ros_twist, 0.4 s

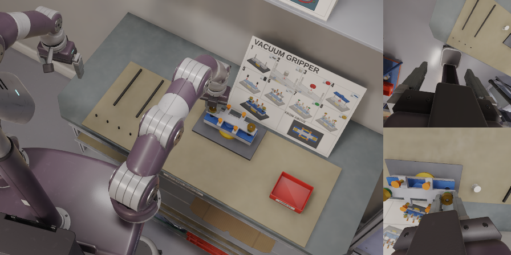R 534 -307 114, 0 -1 -100, 1 100 -1, 28. L 396 142 370, 0 0 -100, 0 -100 0, 94. Base. Camera -349 -407 1627, 46 9 -88, 25 -97 3

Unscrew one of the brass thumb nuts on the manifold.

right_twist: {linear: {x: 0.000, y: -0.001, z: -0.001}, angular: {x: 0.02, y: 0.00, z: 0.54}}
right_gripper: {position: 0.015}
left_twist: {linear: {x: 0.000, y: 0.000, z: 0.000}, angular: {x: 0.00, y: 0.00, z: 0.00}}
left_gripper: {position: 0.094}
cmd_vel: {linear: {x: 0.000, y: 0.000}, angular: {z: 0.000}}
